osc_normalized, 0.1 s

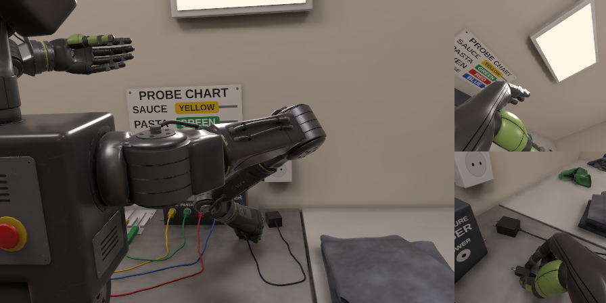R 539 -301 816, 51 12 -85, 23 -97 0, 3, tips 15 34 125, 16 60 126, 6 43 74, -10 41 66, -21 39 60. L 365 -64 1338, 5 -99 9, -100 -4 9, 96, tips 15 12 123, 21 -106 124, 4 -106 125, -13 -107 122, -28 -104 102. Base. Camera -532 -387 1325, 96 11 -25, 10 -99 -5

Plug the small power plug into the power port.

[-0.002, -0.001, 0.011, 0.000, 0.000, 0.000, 1.00, 0.006, 0.024, -0.012, 0.012, -0.027, -0.013, 0.001, -0.003, -0.019, 0.000, 0.000, -0.015, 0.001, 0.000, -0.018, 0.000, 0.000, 0.000, 0.000, 0.000, 0.000, -1.00, 0.000, 0.000, 0.000, 0.000, 0.000, 0.000, 0.000, 0.000, 0.000, 0.000, 0.000, 0.000, 0.000, 0.000, 0.000, 0.000, 0.000, 0.000]
